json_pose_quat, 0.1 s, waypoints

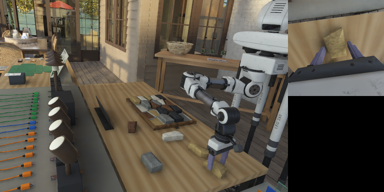R 660 251 30, 0 0 -100, 99 12 0, 71. Base. Camera 1261 737 564, -41 -84 -35, -91 41 8
{"arm": {"position": [0.660, 0.251, 0.030], "rotation": [0.001, -0.664, -0.747, -0.001], "gripper": 0.071}, "base": [0.000, 0.000, 0.000]}

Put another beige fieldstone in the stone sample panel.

{"arm": {"rotation": [0.000, -0.668, -0.745, 0.000], "gripper": 0.045}}
